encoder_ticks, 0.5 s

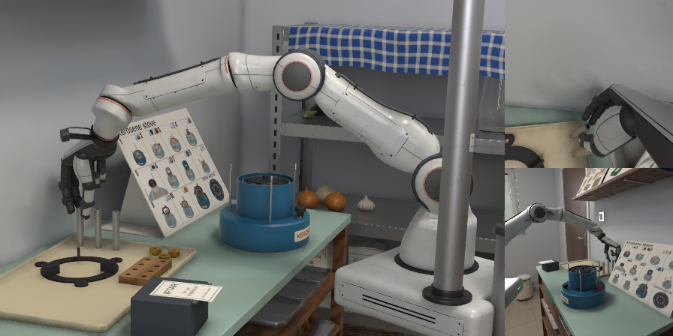R joints -32 50 58 -48 54 44, 796 370 98, 2 -1 -100, 99 -14 2, 29, tips 21 41 177, 34 91 178, 9 92 178, -14 57 94, -30 56 85. Torso joints 457. Base. Camera -789 1433 607, 68 -70 -21, -72 -70 2
1686,2615,2707,1502,2661,2548,29,21,41,177,34,91,178,9,92,178,-14,57,94,-30,56,85,457,0,0,2048

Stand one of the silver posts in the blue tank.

1686,2616,2709,1501,2658,2552,21,21,47,176,34,87,178,9,88,178,-14,58,94,-30,55,85,457,0,0,2048
